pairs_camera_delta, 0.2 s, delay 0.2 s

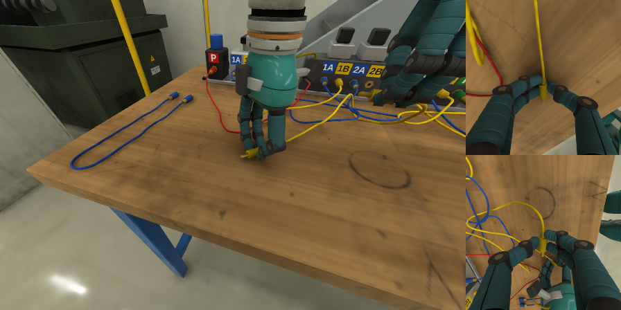R 190 -76 197, 1 73 68, -33 65 -69, 6, tips 0 -14 145, 12 9 146, -12 10 146. L 44 -13 288, 0 73 68, 35 64 -69, 6, tips 0 13 145, 12 -10 146, -12 -12 146. Base. Head 0 43. Camera 203, 0 -73 -68

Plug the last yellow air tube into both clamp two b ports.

R: position x=+2 y=-2 z=+0 rotation rx=+0.0 ry=+2.6 rz=+2.4 grip=-6 thumb thumb_x=+0 thumb_y=+28 thumb_z=-16 index index_x=+0 index_y=-20 index_z=-10 middle middle_x=+0 middle_y=-22 middle_z=-11 | L: position x=-1 y=-12 z=-12 rotation rx=-0.1 ry=-0.1 rz=+0.1 grip=-6 thumb thumb_x=+0 thumb_y=-28 thumb_z=-15 index index_x=+0 index_y=+21 index_z=-11 middle middle_x=+0 middle_y=+23 middle_z=-11 | base forward=+0 left=+0 turn_left=+0.0 | head pan=+0.1 tilt=-0.1
